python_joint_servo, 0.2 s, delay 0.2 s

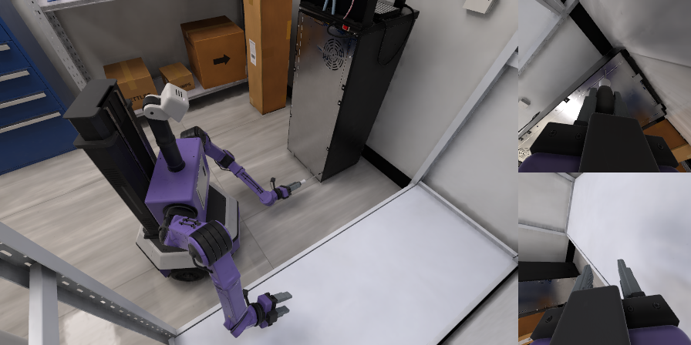R joints 145 25 -45 123 -100 75 57, 440 -445 304, 81 31 -50, -21 -64 -74, 47. L joints 22 24 120 71 -86 83 129, 603 244 109, 89 46 -4, -38 68 -63, 30. Torso joints 108. Base. Camera 354 -671 1312, 2 65 -76, 100 -6 -3
right.servo_j([2.537, 0.439, -0.781, 2.151, -1.744, 1.318, 0.996])
right.gripper.move(0.047)
left.servo_j([0.388, 0.411, 2.099, 1.242, -1.500, 1.455, 2.250])
left.gripper.move(0.030)
torso.move(0.108)
base.move(0.000, 0.000, 0.000)

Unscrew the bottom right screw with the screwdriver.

right.servo_j([2.537, 0.440, -0.781, 2.150, -1.744, 1.318, 0.995])
left.servo_j([0.380, 0.406, 2.111, 1.247, -1.504, 1.454, 2.685])
left.gripper.move(0.020)
